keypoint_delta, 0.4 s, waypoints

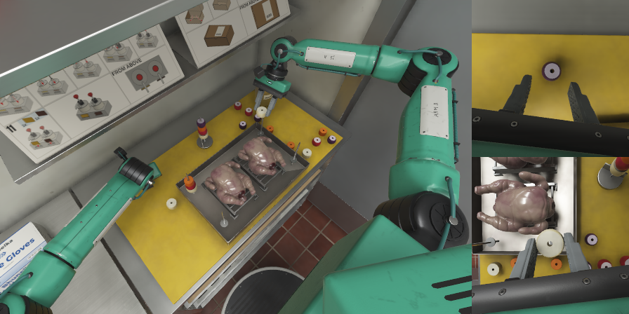R 92 652 590, -25 91 -34, -79 1 61, 38. L -319 778 380, -23 90 36, 83 -1 55, 52. Base. Camera 856, 0 86 52, 100 0 0

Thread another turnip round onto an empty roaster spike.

R506532507497500504505500497 L500500500 B500500500
